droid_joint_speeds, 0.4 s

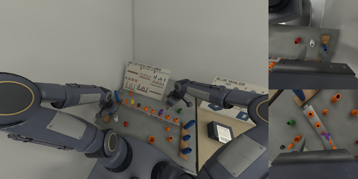R joints -10 39 14 96 -32 59 -18, 468 -77 156, 0 0 -100, -87 50 0, 56. L joints 22 -6 5 140 -28 43 2, 242 294 152, 0 0 -100, 0 100 0, 45. Torso joints 581. Base. Camera 44 32 742, 60 26 -75, 40 -92 0

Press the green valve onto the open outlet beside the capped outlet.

[0.40, 0.16, 0.14, -0.20, -0.19, 0.03, -1.24, 0.49, 0.01, -0.01, -0.02, 0.00, 0.02, -0.01, -0.04, 0.59, 0.000, 0.000, 0.000, 0.000]
